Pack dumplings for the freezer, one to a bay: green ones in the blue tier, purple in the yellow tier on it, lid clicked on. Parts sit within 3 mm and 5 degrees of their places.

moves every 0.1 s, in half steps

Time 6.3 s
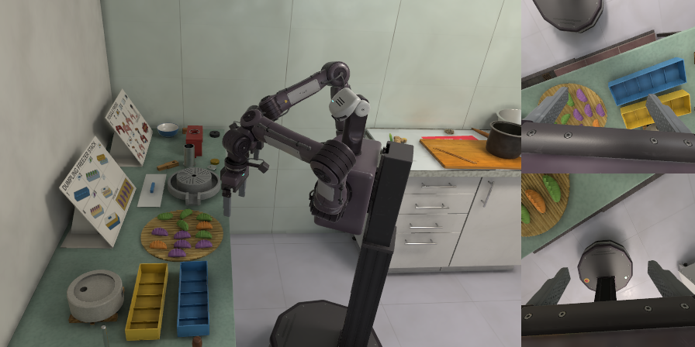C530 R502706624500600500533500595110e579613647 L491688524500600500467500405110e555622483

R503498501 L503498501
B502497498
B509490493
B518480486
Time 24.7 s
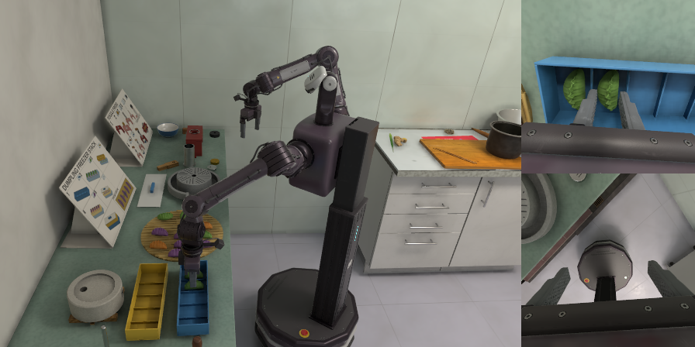C530 R499706704500600500553500585110e579613709 L459755508500600500510500401034e522647530

L500448526500498500500e509474513
L495454548500496500500
L495472558500496500500
L494492554500496500500
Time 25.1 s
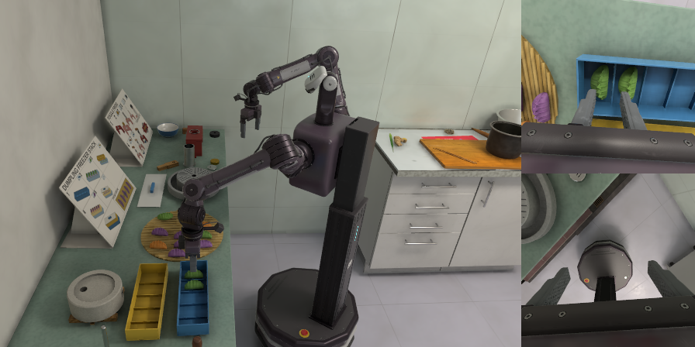C530 R499706704500600500553500585110e579613709 L458747517500600500512500401034e524642533

L497500533
hold
hold
hold
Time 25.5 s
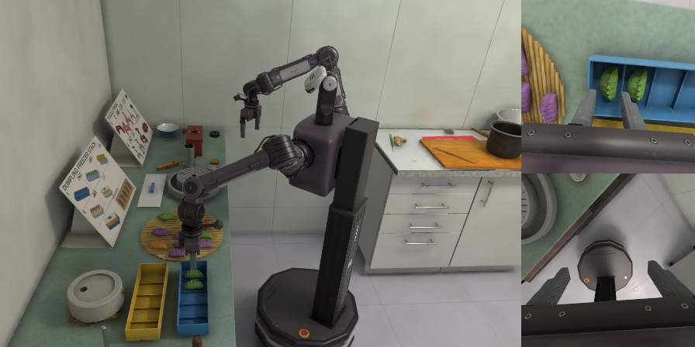C530 R499706704500600500553500585110e579613709 L458748521500600500514500401034e524642533

L503524501
L503548501
L502546499
L502528499
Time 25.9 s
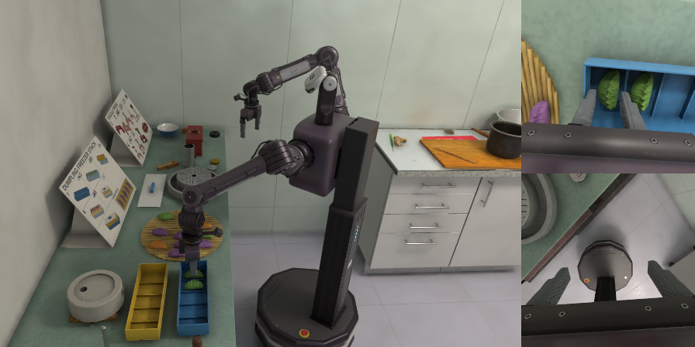C530 R499706704500600500553500585110e579613709 L458755521500600500513500401034e522646531

L503516501
L504510502
hold
hold
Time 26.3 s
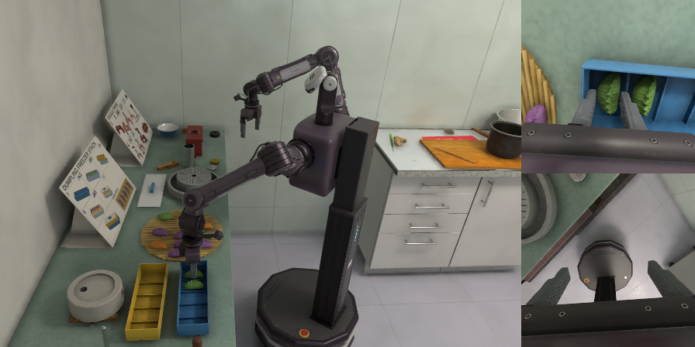C530 R499706704500600500553500585110e579613709 L458758521500600500514500401034e521647530

L503498501500500500486
hold
hold
L503498501
hold
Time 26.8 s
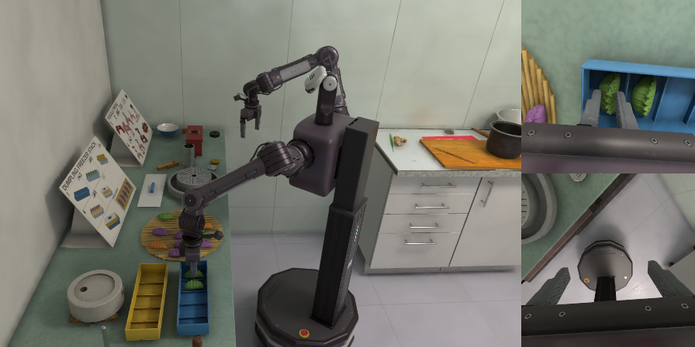C530 R499706704500600500553500585110e579613709 L458758521500600500514500401020e521647530

L503498501500500500497
hold
hold
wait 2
L502496503
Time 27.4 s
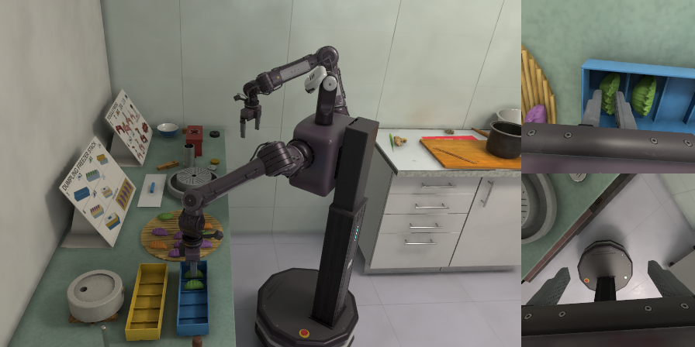C530 R499706704500600500553500585110e579613709 L458758521500600500514500401018e521647530

hold
L502498503
L503500501
hold
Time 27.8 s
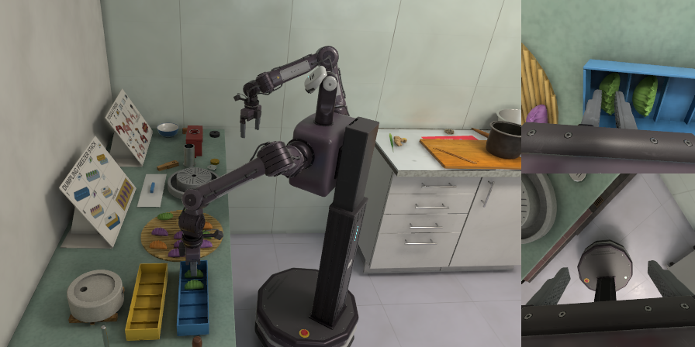C530 R499706704500600500553500585110e579613709 L458758521500600500514500401018e521647530

L503498501
hold
L503498501500500500513
hold
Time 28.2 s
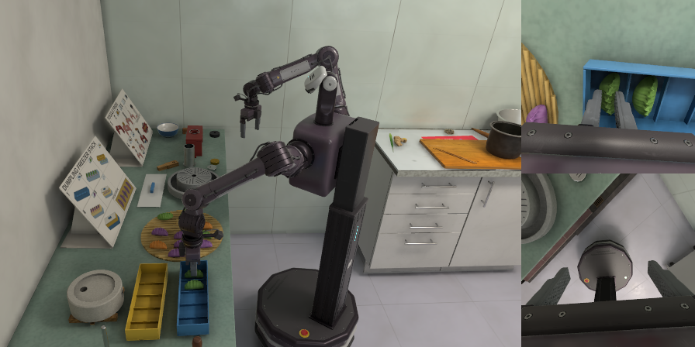C530 R499706704500600500553500585110e579613709 L458758521501600500514500401018e521647530

hold
hold
hold
hold
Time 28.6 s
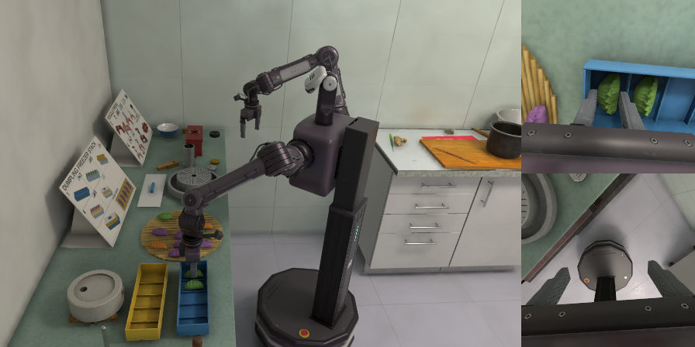C530 R499706704500600500553500585110e579613709 L458758521501600500514500401031e521647530

L503494501
L503470501
L500442504
L496424527499506503500
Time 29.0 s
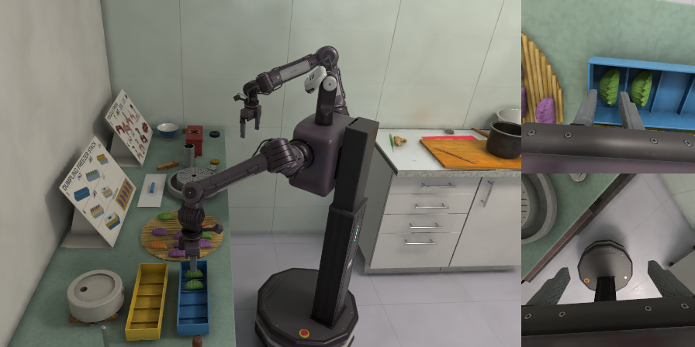C530 R499706704500600500553500585110e579613709 L457750522500600500513500401031e523644531

L490424551500518500511
L484448579500544500500
L477478598500570500500e474480522
L477494601500582500500
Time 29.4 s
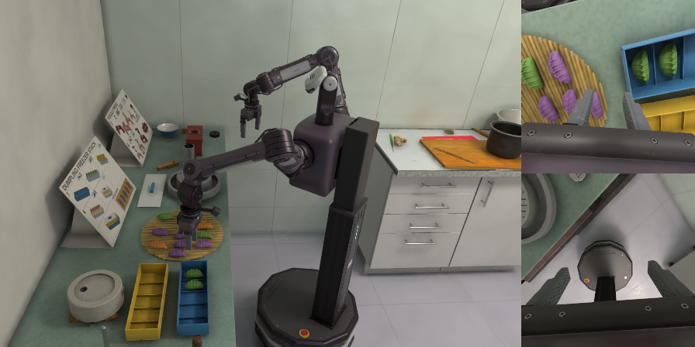C530 R499706704500600500553500585110e579613709 L454741538500600500482500402041e523639535

L479498597500588500500
L479500594502590499500
L481502593502590499500
L481502593500588500500e450494530
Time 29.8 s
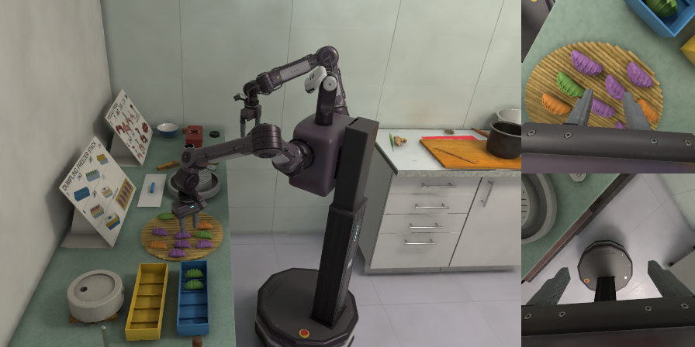C530 R499706704500600500553500585110e579613709 L448741558501600500424500435042e514637540

L479502594501588502500e449490535
L478502592501590502500e448492541
L478502592500590500500e446492546
L479502594500588500500e447490555
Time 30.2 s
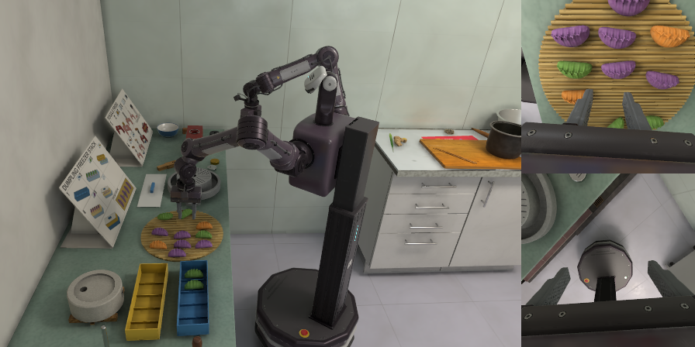C530 R499706704500600500553500585110e579613709 L443742579500600499400500498042e503635549

L479502594500586500500e448496552
L478504599503580501500e444508550
L478508602503566501500e441520549
L481514588501540502500e445526545
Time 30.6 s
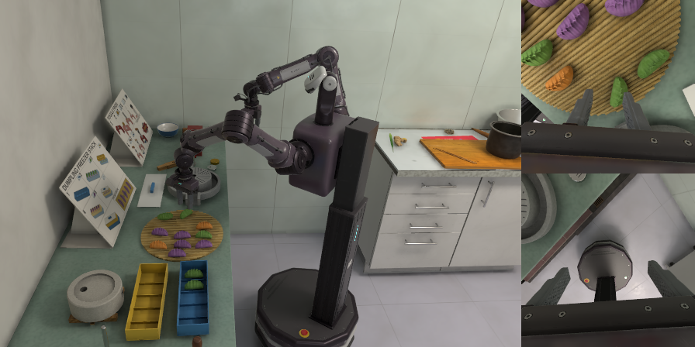C530 R499706704500600500553500585110e579613709 L437744603501600500418501557042e491636560

L487516565500516500500e455530529
L496508534
L501502509
hold
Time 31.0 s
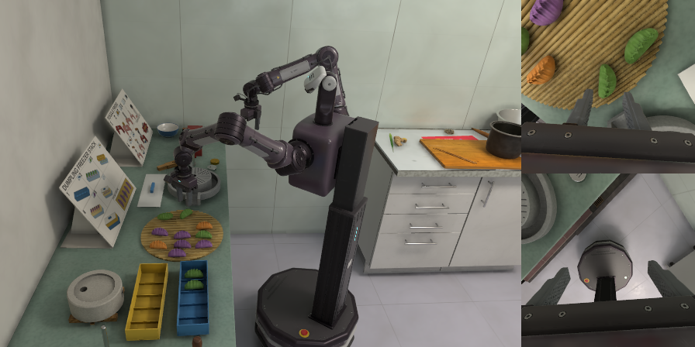C530 R499706704500600500553500585110e579613709 L436747610501600499420501560042e485639564

hold
L503526501501498502500
L503552501
L503550498
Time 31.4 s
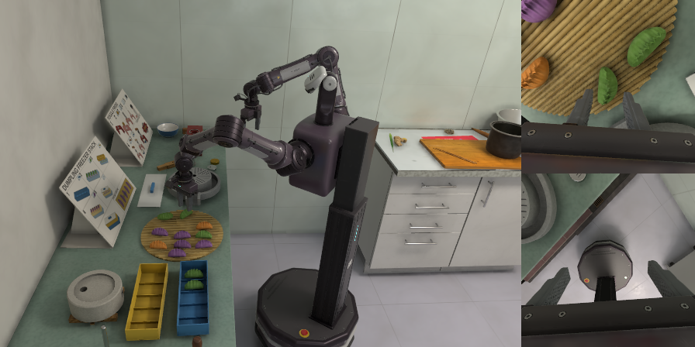C530 R499706704500600500553500585110e579613709 L436754609500600500420500560042e483642565

L502532499
L504518500
L504510500501500502478
L504504500
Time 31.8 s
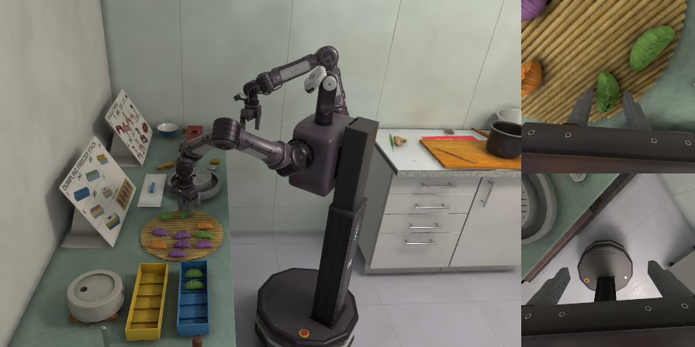C530 R499706704500600500553500585110e579613709 L436758609500600501420500560042e481644565

hold
hold
hold
L503498501
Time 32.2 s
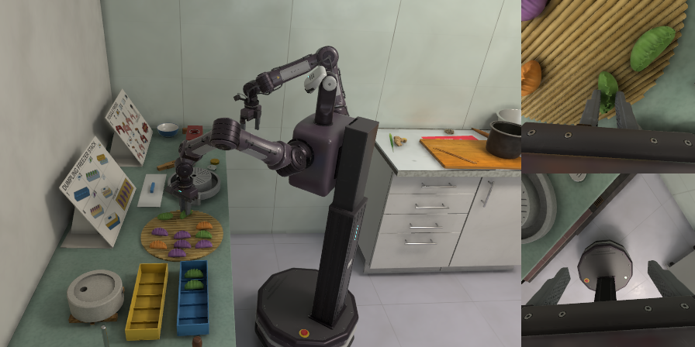C530 R499706704500600500553500585110e579613709 L436758609500600501420500560020e481645565

L503498501500500500497
hold
L503494501
L503472501
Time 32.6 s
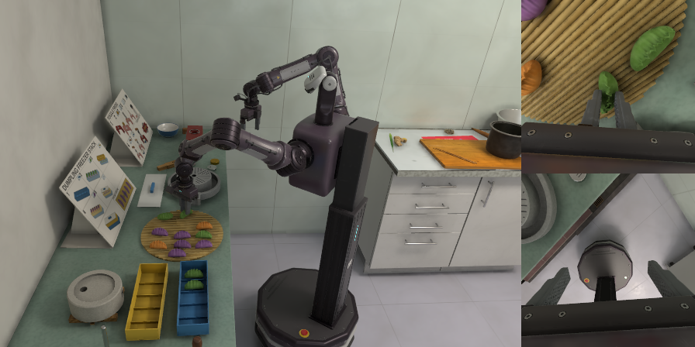C530 R499706704500600500553500585110e579613709 L436757609500600501420500560018e481644565

L502446496
L507430474
L515432445498504501500
L523452414498510501500
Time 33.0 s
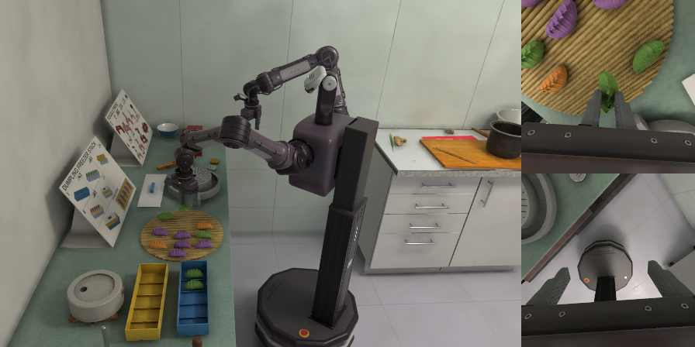C530 R499706704500600500553500585110e579613709 L438744601499600500421499561018e489640558

L526476393500518500500
L528492385499524498500e560496445
L527496383499528498500e560488459
L528496385500528500500e560482471
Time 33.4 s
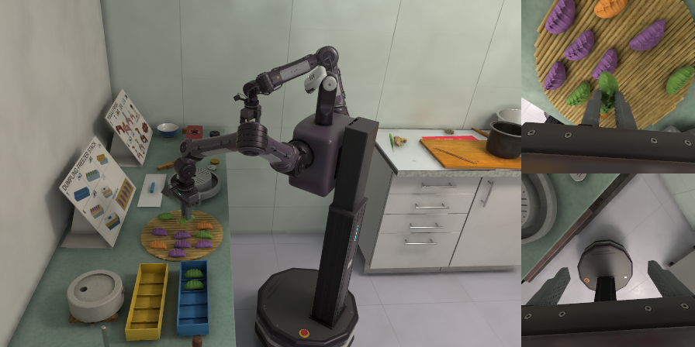C530 R499706704500600500553500585110e579613709 L443742576500600501434499575018e503638545

L528498385498528501500
L532500382497530499500
L529498382497530499500
L527498383498530501500
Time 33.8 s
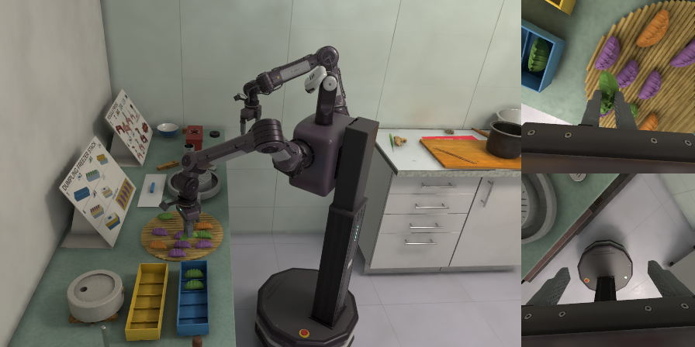C530 R499706704500600500553500585110e579613709 L449742550500600500452500588018e515634542

L528500385500530500500
L530500383500528500500
L528498385500528500503
L527498383498528501500
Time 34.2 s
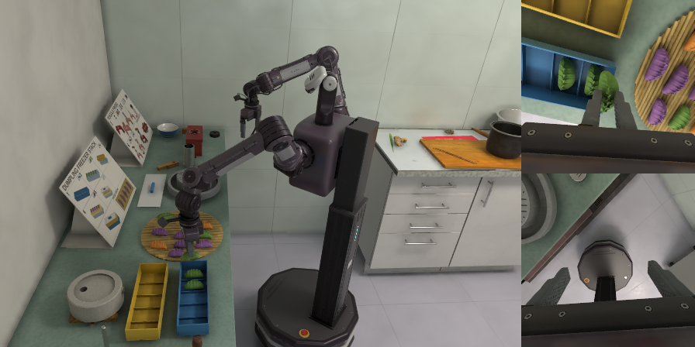C530 R499706704500600500553500585110e579613709 L455742524500600501472499596018e519632542

L528500385498526501500
L528504387500520500500
L527508395500514500497
L521514418498508501500
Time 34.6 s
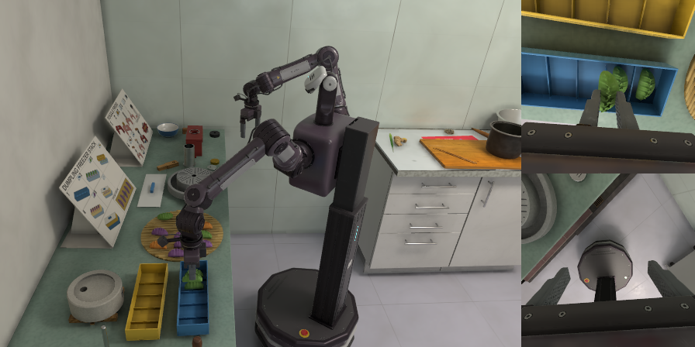C530 R499706704500600500553500585110e579613709 L460744500500600501485499599020e518634541

L515518445498504501496
L509510473
hold
hold
